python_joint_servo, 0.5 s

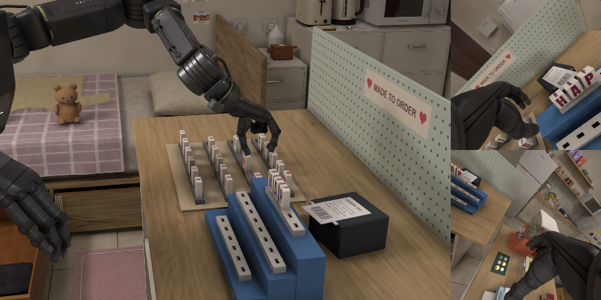R joints -60 76 87 126 86 -81 22, 379 -424 303, 0 0 -100, 100 0 0, 81, tips 13 -10 103, 18 89 104, 3 90 105, -11 90 102, -24 88 86. L joints 106 37 -118 101 52 -68 97, 608 177 175, 12 4 -99, -94 -33 -13, 36, tips 12 -15 105, 20 -63 105, 5 -64 105, -9 -34 55, -18 -32 50. Torso joints 766. Base. Camera 650 -930 627, -9 92 -38, 99 10 1
right.servo_j([-1.052, 1.322, 1.524, 2.193, 1.499, -1.414, 0.378])
right.gripper.move(0.081)
right.move_thumb(0.013, -0.010, 0.103)
right.move_index(0.018, 0.089, 0.104)
right.move_middle(0.003, 0.090, 0.105)
right.move_ring(-0.011, 0.090, 0.102)
right.move_little(-0.024, 0.088, 0.086)
left.servo_j([1.852, 0.638, -2.066, 1.761, 0.909, -1.183, 1.690])
left.gripper.move(0.036)
left.move_thumb(0.012, -0.015, 0.105)
left.move_index(0.020, -0.063, 0.105)
left.move_middle(0.005, -0.064, 0.105)
left.move_ring(-0.009, -0.034, 0.055)
left.move_little(-0.018, -0.032, 0.050)
torso.move(0.766)
base.move(0.000, 0.000, 0.000)

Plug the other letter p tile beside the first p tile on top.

right.servo_j([-1.052, 1.324, 1.524, 2.191, 1.498, -1.414, 0.378])
left.servo_j([1.900, 1.056, -2.173, 1.921, 0.761, -1.020, 1.519])
left.move_middle(0.005, -0.063, 0.106)
